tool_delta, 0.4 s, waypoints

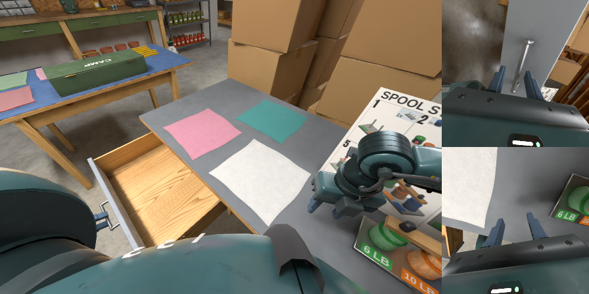R 254 407 177, 0 100 1, 97 0 -26, 48. L -394 578 218, 67 40 62, 29 -91 28, 40. Base. Head 18 46. Camera 1285, 0 72 70, 100 0 0

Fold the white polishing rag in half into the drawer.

R514489488500500478500 L500522470505500500504 B500500500
